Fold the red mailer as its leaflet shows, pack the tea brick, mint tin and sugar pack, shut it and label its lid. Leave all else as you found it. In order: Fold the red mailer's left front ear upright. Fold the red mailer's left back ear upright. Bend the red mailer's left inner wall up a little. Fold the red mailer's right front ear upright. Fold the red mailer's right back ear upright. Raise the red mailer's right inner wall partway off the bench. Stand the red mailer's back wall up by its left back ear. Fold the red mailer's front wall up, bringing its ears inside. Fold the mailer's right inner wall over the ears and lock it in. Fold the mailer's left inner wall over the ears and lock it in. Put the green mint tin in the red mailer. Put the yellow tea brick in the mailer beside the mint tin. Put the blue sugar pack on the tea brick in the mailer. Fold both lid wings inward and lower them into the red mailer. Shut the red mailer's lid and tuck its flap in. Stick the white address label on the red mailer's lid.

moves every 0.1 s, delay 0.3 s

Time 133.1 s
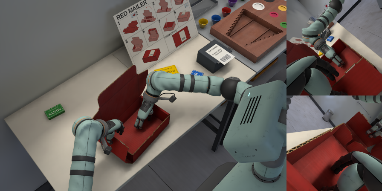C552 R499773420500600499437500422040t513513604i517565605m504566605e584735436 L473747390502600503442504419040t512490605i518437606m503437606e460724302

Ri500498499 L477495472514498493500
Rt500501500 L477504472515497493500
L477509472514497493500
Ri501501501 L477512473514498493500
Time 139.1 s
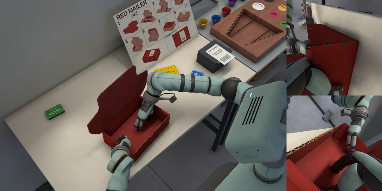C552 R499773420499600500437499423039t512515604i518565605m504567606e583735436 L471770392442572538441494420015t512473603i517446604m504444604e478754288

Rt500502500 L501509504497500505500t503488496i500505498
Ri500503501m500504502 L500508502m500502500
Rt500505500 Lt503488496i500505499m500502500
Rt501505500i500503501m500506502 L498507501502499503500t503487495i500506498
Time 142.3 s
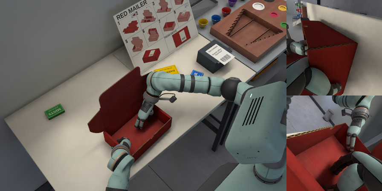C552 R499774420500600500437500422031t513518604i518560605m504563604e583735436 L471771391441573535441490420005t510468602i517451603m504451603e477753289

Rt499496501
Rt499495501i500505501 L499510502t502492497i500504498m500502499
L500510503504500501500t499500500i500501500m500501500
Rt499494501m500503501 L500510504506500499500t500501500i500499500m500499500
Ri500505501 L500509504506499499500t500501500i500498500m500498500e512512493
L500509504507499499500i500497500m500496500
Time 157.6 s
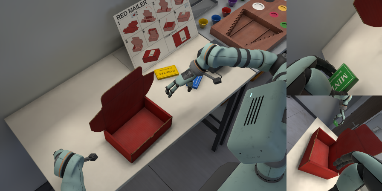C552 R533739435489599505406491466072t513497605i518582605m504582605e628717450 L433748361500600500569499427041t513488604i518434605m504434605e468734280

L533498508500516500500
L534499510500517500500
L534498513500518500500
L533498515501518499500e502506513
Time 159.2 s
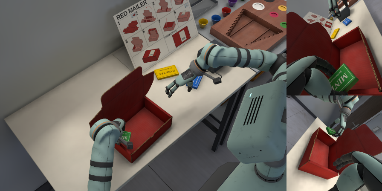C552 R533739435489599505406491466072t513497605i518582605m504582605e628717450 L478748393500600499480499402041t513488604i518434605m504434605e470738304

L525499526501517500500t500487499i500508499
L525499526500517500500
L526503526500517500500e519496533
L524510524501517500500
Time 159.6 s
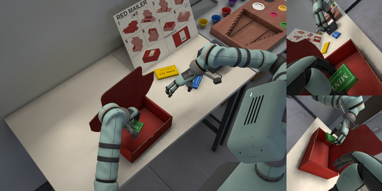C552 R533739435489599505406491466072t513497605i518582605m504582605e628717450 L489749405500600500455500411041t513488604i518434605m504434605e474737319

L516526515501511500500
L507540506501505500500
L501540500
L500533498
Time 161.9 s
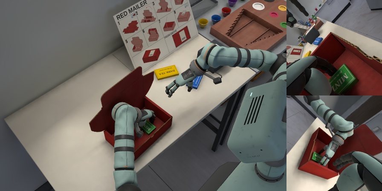C552 R533739436489599505406491468073t513497605i518582605m504582605e628717450 L500772418500600500432500427057t512496605i518426605m504426605e488744332

R506504523499517499500 L492456487506500499500t500492500i500509500m500508500e487491494
R505503523499517500500 L484463477506500498500t500489500i500512500m500512500e483495483
R505503523499517500500 L477475467506501498500t500489500i500507500m500510500e481501473
R505503522499517499500 L473485460505501499500t500497500i500505500m500505500e482505465
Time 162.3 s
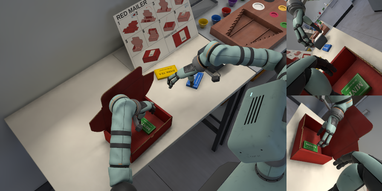C552 R535742447491600505401492493074t512496605i518583605m504582605e633716450 L500754417501600507432506427055t512495605i518427605m504427605e484740332

R505503522499518499500 L471489458505500499500t500497500m500503500e484505462
R506503523499518499500 L470489458505500498500t500499500e487504461
R505504523499517499500 L470490458505501498500t501494499i499504499m500503499e489502461
R503503523500517500500 L471490458505501499500t500499500i500501500m500501500e491501462
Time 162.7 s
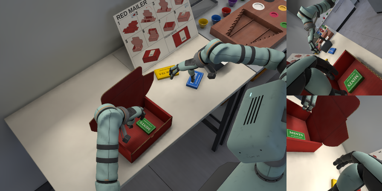C552 R537744457493600505402493520074t512496605i518583605m504582605e635715449 L489744402502599517432514428035t512485605i518437605m504438605e476740320

R501502522500517500500 L471490458504500499500t500499500m500499500e493500463
R499502521499517499500 L471490459504500498500m500499500e494498465
R496502520499517499500 L474491463504501499500e496497469
R493502520499517499500 L479493470503501499500
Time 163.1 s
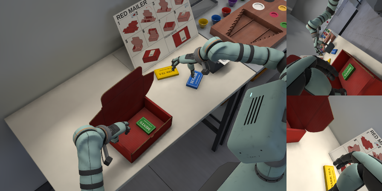C552 R539746468495600504411494545074t512496605i518583605m504582605e635715449 L477740384504597525432521430030t513482604i518440605m504440605e472741302

R490501520500517500500 L488496483502500499500
R488501518500518500500
R486500518499518499500
R484500518499517499500
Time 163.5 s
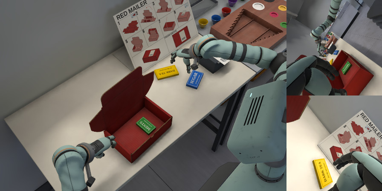C552 R536747478498600503426497567074t512496605i518583605m504582605e629716451 L467737370506595530432526432031t513483605i518439605m504439605e470740288

R482501517499517500500
R482504516499517500500
R483515515500516499500 L501498498
R486526513500514499500
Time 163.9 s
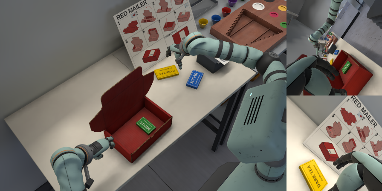C552 R529748486499600501446499584074t512496605i518583605m504582605e617717452 L467737370506595531432526432031t513483605i518439605m504439605e470740287

R492530507500508500500
R497527501
R501516499
hold
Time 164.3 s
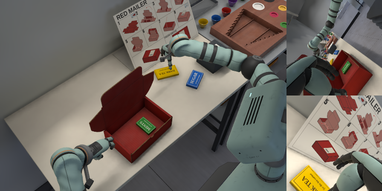C552 R522757493501600499467501594074t512496605i518583605m504582605e603720450 L467737370506595531432526432031t513483605i518439605m504439605e470740286

R501499499
hold
R501500499
R503508498500501501500
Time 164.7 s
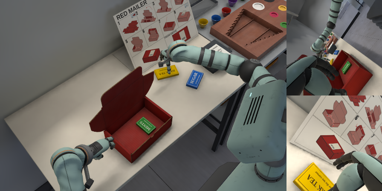C552 R522763493500600500467500594074t512496605i518583605m504582605e602723448 L467737370506595531432526432031t513483605i518439605m504439605e470740286

R506517496
R505522496
R502520498
R501512499
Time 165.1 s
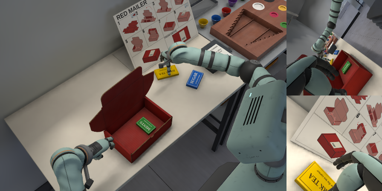C552 R522766492500600500468500595074t512496605i518583605m504582605e602724448 L467737370506595531432526432031t513483605i518439605m504439605e470740286

hold
hold
Rt500502500i500497500m500497500
Rt500504500i500495500m500495500
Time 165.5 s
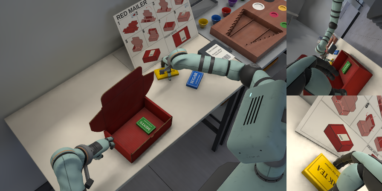C552 R523774492500600500468500595074t512496605i518583605m504582605e603728447 L467737370506595531432526432031t513483605i518439605m504439605e470740286

hold
Rt500503500i500496500m500495500
Rt500503500i500496500m500495500
Rt500503500i500495500m500495500
Rt500503500i500496500m500495500
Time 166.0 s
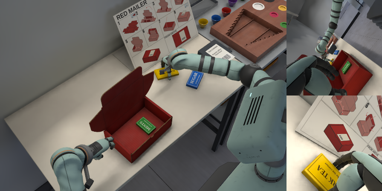C552 R523774492500600500468500595066t513499605i518578605m504578605e603728447 L467737370506595531432526432031t513483605i518439605m504439605e470740286

Rt500503500i500496500m500495500
Rt500503500i500495500m500495500
Rt500498500m499500500
Rt500499500i501500500m500499500
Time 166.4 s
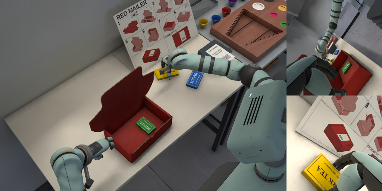C552 R523774492500600500468500595058t513503605i518573605m504572605e603728447 L467737370506595531432526432031t513483605i518439605m504439605e470740286

Rt500505500i500498500m500498500
Rt500512500i500496500m500496499
Rt500513500i500493500m500496499
R501497499i500492499
R501487499t501512500i500491499m500494499
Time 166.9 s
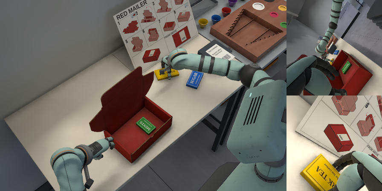C552 R523774492500600500468500595056t513503605i518571605m503571605e603728447 L467737370506595531432526432031t513483605i518439605m504439605e470740286

R501477500
R501473499
R501474499i499493500
R501483499
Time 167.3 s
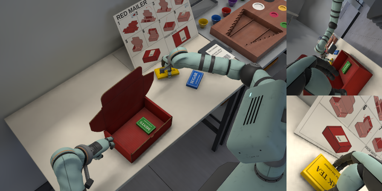C552 R523771492500600500468500595054t513504605i518570605m503570605e603727447 L467737370506595531432526432031t513483605i518439605m504439605e470740286

hold
hold
hold
R501485499501495500500
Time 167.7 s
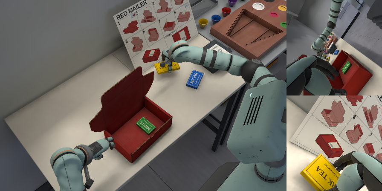C552 R523762492500600500468500595054t513503605i517570605m503570605e604724449 L467737370506595531432526432031t513483605i518439605m504439605e470740286

R502472498501488500500
R506469494500484500500
R510472490499483500500
R516479484499483500500t499513499i500492499
R521485479500482500500
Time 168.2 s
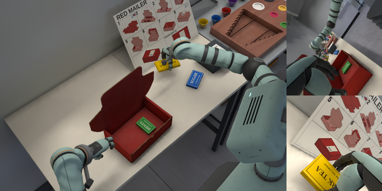C552 R523757492500600501460499592054t513503605i517570606m503570605e605721450 L467737370506595531432526432031t513483605i518439605m504439605e470740286

R524491475500482500500
R524496471499482500500e535493498
R519498468499482500500
R512498467499482500500
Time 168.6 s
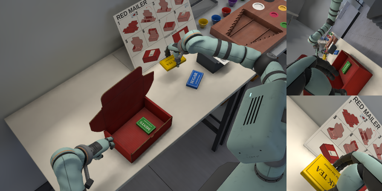C552 R530748486500600501437499578054t512503604i517569605m503570605e617718451 L467737370506595531432526432031t513483605i518439605m504439605e470740286

R503498465499482500500
R496499463499482499500
R490500462499481499500
R486500463500481500500
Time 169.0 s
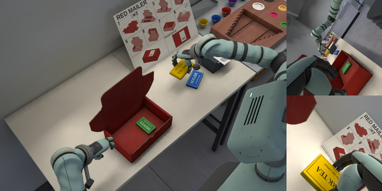C552 R538747473499600501418499558054t512503604i517569605m503570605e631715450 L467737370506595531432526432031t513483605i518439605m504439605e470740286

R483500464500482500500
R480499466499482500500
R477499467499482500500
R475499469499482500500t501513500
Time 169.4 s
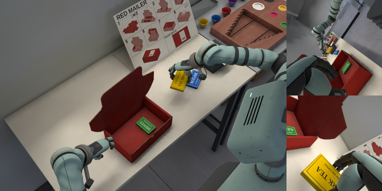C552 R534747457500600501405500533054t512503604i517569605m503570605e630716450 L467737370506595531432526432031t513483605i518439605m504439605e470740287

R474499470500482501500
R473499471500482501500
R472499471500482500500
R472498471499483500500e463509494
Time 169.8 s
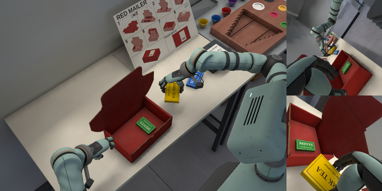C552 R525748442500600500400500505054t512503604i517569605m503570605e619720451 L467737370506595531432526432031t513483605i518439605m504439605e470740287

R473499472499483500500
R473499472500482501500
R472498472500482501500
R472498472500482501500
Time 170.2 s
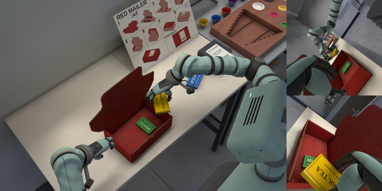C552 R512748429500600500402500478054t512503604i517569605m503570605e604723449 L467737370506595531432526432031t513483605i518439605m504439605e470740286

R473499471500482500500
R473500471500483500500
R473503472500483501500
R475510474500484501500
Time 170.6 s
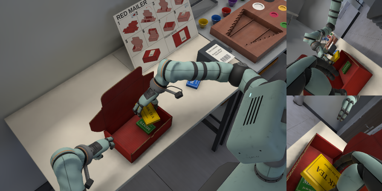C552 R499748416500600499412500452054t512503604i517569605m503570605e587724444 L467737370506595531432526432031t513483605i518439605m504439605e470740286

R484526483500489501500
R494539492500495501500
R500540498
R502534500 L502498501
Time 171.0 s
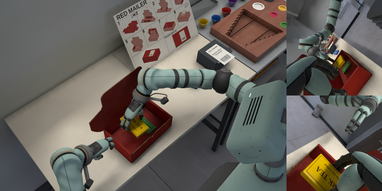C552 R487751404501600499428500430054t512503604i517569605m503570605e572724435 L467737370506595531432526432031t513483605i518439605m504439605e470740286

R502524500
R501515500t501510501i500495500m500497500
R501507500t500503500i500498500m500499500
Rt500499500i500501500m500501500
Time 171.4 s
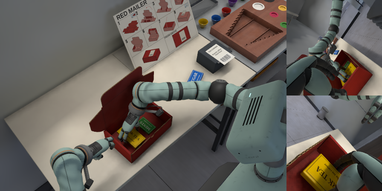C552 R485768402500600499432500427054t512503604i517569605m503570605e571733430 L467737370506595531432526432031t513483605i518439605m504439605e470740287

R502498500t500499500i500501500m500501500
Rt500498500i500502500m500502500
Rt500498500i500503500m500503500
Rt500495500i500507500m500507500
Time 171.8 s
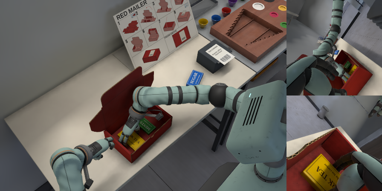C552 R485773402500600499431500427056t512502604i518570605m503570605e571735429 L467737370506595531432526432031t513483605i518439605m504439605e470740287

Rt500497500i500507500m500507500
Rt501500500
hold
Ri500501500
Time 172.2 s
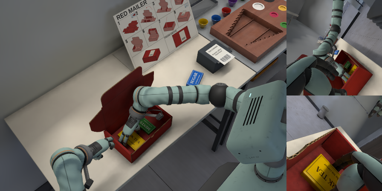C552 R485773402500600499431499427065t512498604i518575605m503575605e572735429 L467737370506595531432526432031t513483605i518439605m504439605e470740287

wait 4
R502498500
hold
hold
R502484500500504500500
R502469500500508500500
R502458499500510500500e499484509
R503453501500513500500
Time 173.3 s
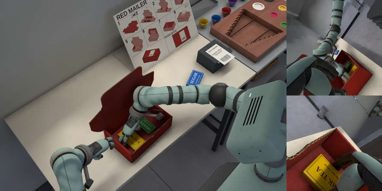C552 R485773402500600499431500427067t513499604i518579605m503579605e572735429 L467737370506595531432526432031t513483605i518439605m504439605e470740287

R512458510500515500500
R523469520500516500500
R532483528500515500500
R537493533500514500500
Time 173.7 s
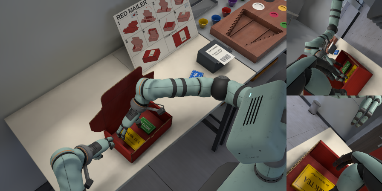C552 R486756402500600500421500439067t513499604i518579605m503579605e572728434 L467737370506595531432526432031t513483605i518439605m504439605e470740287

R539497535499514500500
R539498534499514500500
R539498534500513499500e543499510
R539498535500513499500e542498508
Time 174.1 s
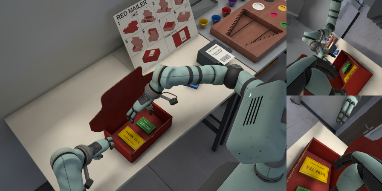C552 R498748414499600500409500459067t513499604i518579605m503579605e586724444 L467737370506595531432526432031t513483605i518439605m504439605e470740287

R538498535500514499500e542495506
R537498535500514499500
R536498536500514500500
R535500537500514500500
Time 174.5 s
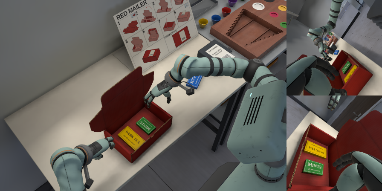C552 R515747430499600500402499479067t513499604i518579605m503579605e607723449 L467737370506595531432526432031t513483605i518439605m504439605e470740287

R533500539500514499500
R531500540500514499500
R530500540501514500500
R530500541501513500500e522494495
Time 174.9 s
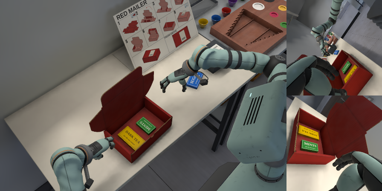C552 R530747446499600499400499501067t513499604i518579605m503579605e625719450 L467737370506595531432526432031t513483605i518439605m504439605e470740287

R531501541500513499500e518495495
R530504539500514499500
R526514534501512500500
R520526526501509500500
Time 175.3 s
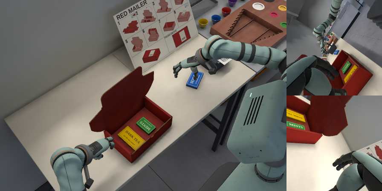C552 R543748465499600500402499522067t513499604i518579605m503579605e638715449 L467737370506595531432526432031t513483605i518439605m504439605e470740287

R511531515501506500500
R504529504
R501517499
hold
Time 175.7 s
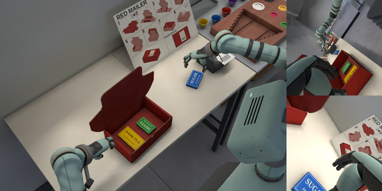C552 R554755481499600499408500539067t513499604i518579605m503579605e644715446 L467737370506595531432526432031t513483605i518439605m504439605e470740287

hold
hold
hold
hold
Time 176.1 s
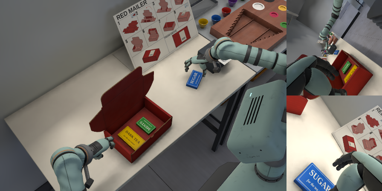C552 R555763482499600500409499541067t513499604i518579605m503579605e645719445 L467737370506595531432526432031t513483605i518439605m504439605e470740287

R499498499
R499498498
hold
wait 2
R503509498500499499500
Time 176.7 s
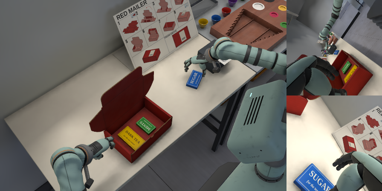C552 R554763482499600500409499541067t513499604i518579605m503579605e644719445 L467737370506595531432526432031t513483605i518439605m504439605e470740287

R505520496
R504523497
R502520498
R501511499
